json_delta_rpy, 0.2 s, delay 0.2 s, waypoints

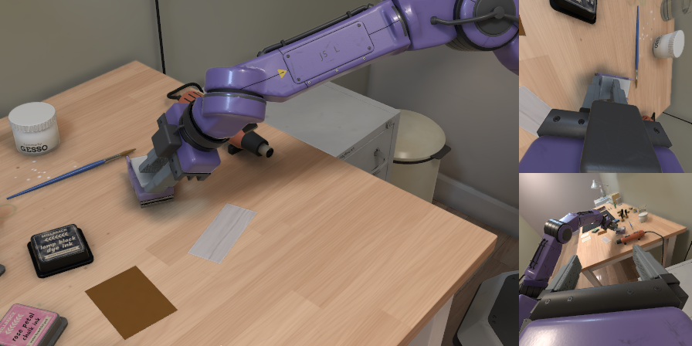R 409 31 287, 28 94 -18, 94 -31 -16, 94. L 637 632 56, 62 11 -78, 70 -53 48, 23. Camera 96 1227 648, 42 -69 -59, -85 -53 1

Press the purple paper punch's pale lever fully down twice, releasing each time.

{"right": {"position": {"x": 1.2, "y": 1.0, "z": -0.4}, "rotation": {"roll": -0.1, "pitch": 0.1, "yaw": 0.0}}, "left": {"position": {"x": -0.6, "y": 1.6, "z": -18.5}, "rotation": {"roll": 0.1, "pitch": 0.7, "yaw": -0.1}, "grip": 0.23}}
